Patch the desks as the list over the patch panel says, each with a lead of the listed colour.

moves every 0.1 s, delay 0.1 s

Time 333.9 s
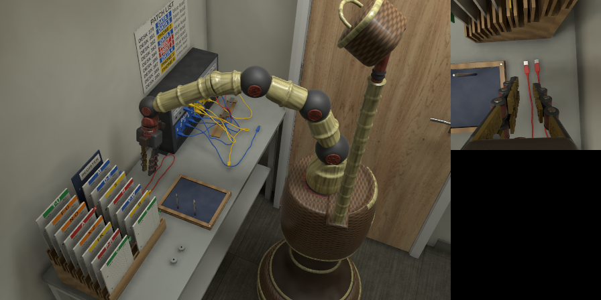C545 R420838558490597477409500541024e527731565

R495503490499495501500
hold
hold
hold
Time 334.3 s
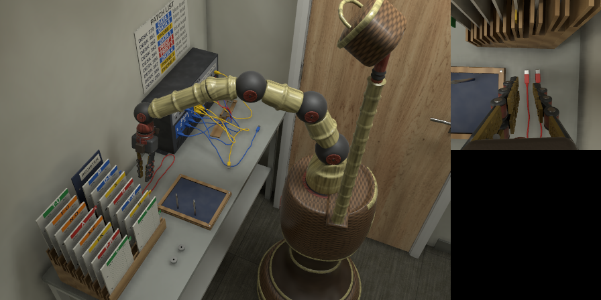C545 R417840554491597477407500536024e523734563

R501499501
hold
hold
R502498502
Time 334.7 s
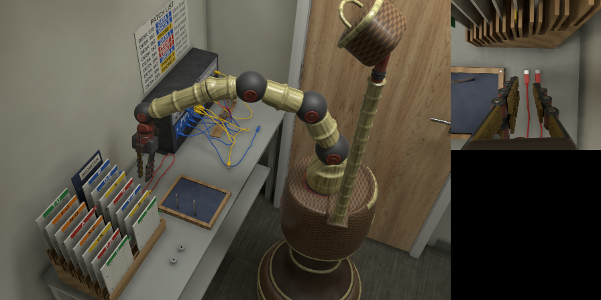C545 R417840554491597476407500536024e523734563

R502498503
hold
hold
hold
R501505500
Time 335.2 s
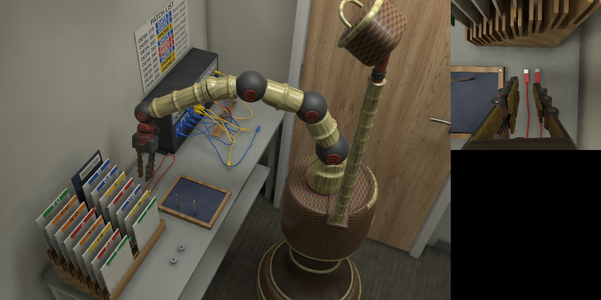C545 R417840554491597476407500536024e523734563

R501513501500500499500
R501525502499499497500
R500533502498499496500
R500538502498499497500
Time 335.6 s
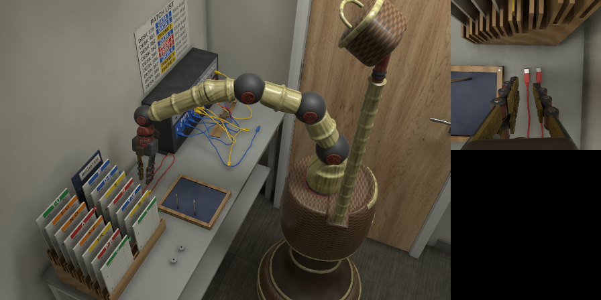C545 R417846555493597476406502535024e520738563

R501536501499500498500
R502532501499500498500
R502526501
R502520501
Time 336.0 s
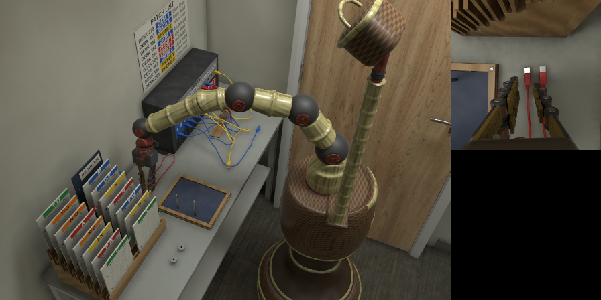C545 R417863555498596474406508535024e513748565

R502514500
R502508500
R502504500
Re499511499
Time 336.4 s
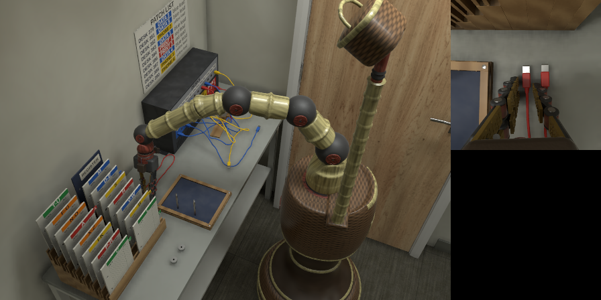C545 R417870555498596474406508534024e511752565

hold
hold
R501501501500500500476
hold
